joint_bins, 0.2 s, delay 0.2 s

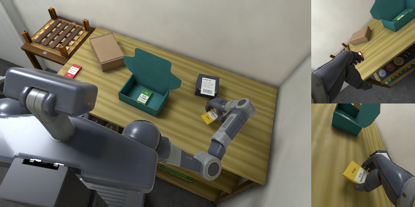R joints 81 62 -57 62 85 -91 -73, 429 -523 62, 1 0 -100, 71 70 0, 53, tips 16 6 125, 21 74 126, 3 73 125, -13 73 121, -28 70 109. L joints 101 47 -60 133 75 -95 -7, 334 300 161, 8 -4 -100, -94 34 -9, 79, tips 15 0 124, 21 -93 125, 4 -94 125, -12 -94 121, -28 -95 107. Torso joints 545. Base. Camera -188 -257 1053, 53 3 -85, 16 -99 7

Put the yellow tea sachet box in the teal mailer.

132 132 131 145 133 123 146 101 128 128 128 128 128 128 128 128 128 128 128 128 128 128 128 128 129 129 128 129 128 128 210 128 128 128 128 128 128 128 128 128 128 128 128 128 128 128 127 128 128 128
